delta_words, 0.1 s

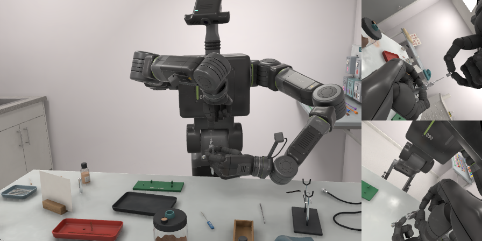R 83 263 933, 1 99 11, 21 -11 97, 0, tips 18 37 106, 19 52 108, 7 44 70, -10 41 63, -22 39 57. L 70 325 939, -70 -21 68, 70 -2 72, 0, tips 18 -36 106, 19 -55 108, 7 -45 62, -11 -43 55, -23 -42 51. Base. Camera 502, -1 24 97, 100 4 0

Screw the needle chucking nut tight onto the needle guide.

R left 2 down 1 open 1t500502499i500498499m500500500r500500500l500500500 L right 0 tipaway 0t502481489i505520482m500500499r500500500l501500499
